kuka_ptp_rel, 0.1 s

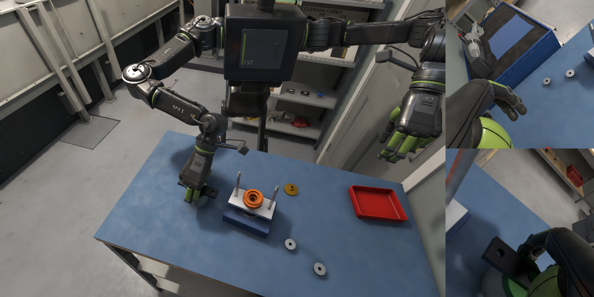R joints 76 40 -87 98 41 -86 82, 554 -217 50, -5 -9 -99, 92 -39 -1, 51, tips 15 12 124, 24 78 125, 6 79 126, -10 42 56, -22 42 51. L joints 117 53 -104 92 96 -62 17, 559 244 271, 0 0 -100, -92 39 0, 45, tips 15 -17 124, 24 -76 125, 6 -77 125, -10 -40 66, -21 -39 59. Torso joints 458. Base. Camera 908 -154 639, -67 2 -74, 0 100 2

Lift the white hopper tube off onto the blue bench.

R: GRIP(52.7)
R: SET_thumb({thumb_x -0.1, thumb_y -9.8, thumb_z 0.5})
R: SET_index({index_x 0.2, index_y 5.6, index_z 0.4})
R: SET_middle({middle_x 0.0, middle_y 5.6, middle_z 0.8})
L: GRIP(45.0)
